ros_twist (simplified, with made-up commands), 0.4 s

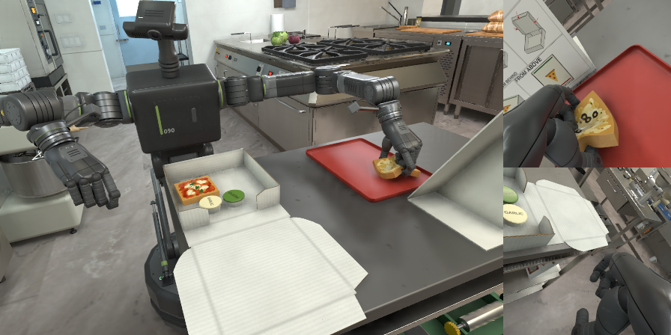R 572 -221 940, 7 1 -100, 80 60 6, 27, tips 16 18 106, 16 76 107, 6 44 74, -10 40 66, -22 39 60. L 587 493 859, 0 0 -100, -100 -1 0, 22, tips 17 -21 107, 17 -73 108, 6 -43 71, -10 -41 63, -21 -40 57. Base. Camera 1168 -99 1279, -85 28 -46, 34 94 -6

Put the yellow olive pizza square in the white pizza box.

right_twist: {linear: {x: 0.000, y: 0.000, z: 0.000}, angular: {x: 0.00, y: 0.00, z: 0.00}}
right_gripper: {position: 0.028}
right_thumb: {thumb_x: 0.000, thumb_y: 0.000, thumb_z: 0.000}
right_index: {index_x: 0.000, index_y: 0.000, index_z: 0.000}
right_middle: {middle_x: 0.000, middle_y: 0.000, middle_z: 0.000}
right_ring: {ring_x: 0.000, ring_y: 0.000, ring_z: 0.000}
right_little: {little_x: 0.000, little_y: 0.000, little_z: 0.000}
left_twist: {linear: {x: 0.000, y: -0.001, z: -0.016}, angular: {x: 0.00, y: 0.00, z: 0.00}}
left_gripper: {position: 0.018}
left_thumb: {thumb_x: 0.000, thumb_y: 0.000, thumb_z: 0.000}
left_index: {index_x: 0.000, index_y: 0.000, index_z: 0.000}
left_middle: {middle_x: 0.000, middle_y: 0.000, middle_z: 0.003}
left_ring: {ring_x: 0.000, ring_y: 0.000, ring_z: 0.000}
left_little: {little_x: -0.002, little_y: 0.002, little_z: 0.004}
cmd_vel: {linear: {x: 0.000, y: 0.000}, angular: {z: 0.000}}
